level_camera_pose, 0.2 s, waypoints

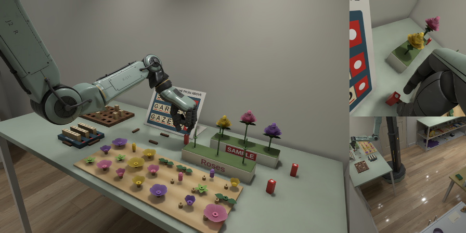R 46 372 801, 4 100 0, 92 -4 -38, 9, tips 19 37 148, 21 76 150, 8 52 89, -13 48 80. Camera 445, 1 38 93, 100 -3 0
R511593450504600500592496462009t500500500i500500500m500500500r500500500

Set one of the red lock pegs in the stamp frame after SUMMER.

R514594450502600499590497457009m499500500
